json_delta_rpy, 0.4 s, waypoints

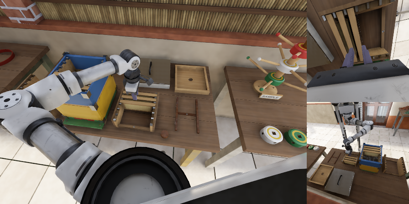R 693 -42 147, 0 0 -100, -93 38 0, 24. Base. Head -15 54. Camera 240 -19 710, 56 -15 -81, -26 -97 0

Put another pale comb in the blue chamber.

{"arm": {"position": {"x": -1.9, "y": -3.1, "z": -72.3}, "rotation": {"roll": -0.1, "pitch": -0.1, "yaw": -0.5}}}
